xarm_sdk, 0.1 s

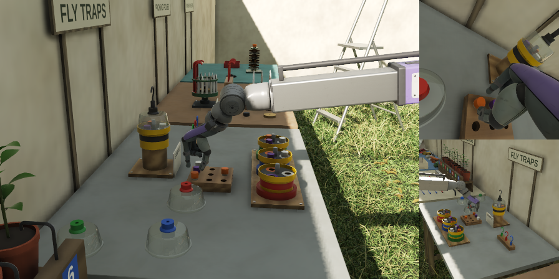R 910 -92 74, 0 0 -100, 87 -50 0, 13, tips 15 25 122, 15 70 123, 6 36 87, -9 32 78, -18 32 70. Base. Camera 822 1071 521, 4 -95 -30, -100 -4 0
arm.set_servo_cartesian([909.7, -91.8, 73.7, -179.9, -0.1, 59.9])
arm.set_gripper_position(122)
arm.move_thumb(15.3, 24.8, 121.6)
arm.move_index(15.5, 70.0, 123.1)
arm.move_middle(6.0, 36.5, 86.6)
arm.move_ring(-8.6, 31.6, 78.4)
arm.move_little(-18.1, 32.5, 70.1)
base.move(0.0, 0.0, 0.0)

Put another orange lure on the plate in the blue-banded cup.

arm.set_servo_cartesian([909.8, -92.1, 60.0, -179.9, 0.0, 60.4])
arm.set_gripper_position(119)
arm.move_thumb(15.6, 24.3, 121.4)
arm.move_index(15.5, 69.8, 123.4)
arm.move_middle(6.0, 36.6, 86.8)
arm.move_ring(-8.5, 31.1, 77.8)
arm.move_little(-17.9, 32.7, 70.8)
base.move(0.0, -0.2, 0.0)
